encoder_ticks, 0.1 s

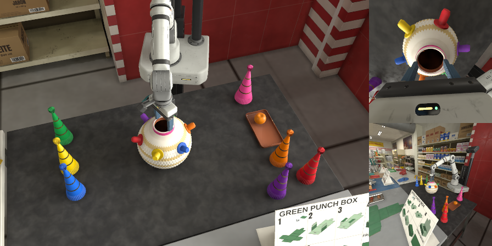R joints -5 23 98 0 60 51, 585 50 225, 0 0 -100, -71 -70 0, 66. Torso joints 458. Base. Camera 1399 169 1290, -61 -3 -79, -7 100 1
1987,2305,3159,2051,2727,2623,66,458,0,0,2048

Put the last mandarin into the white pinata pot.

1983,2297,3148,2044,2748,2630,80,458,0,0,2048
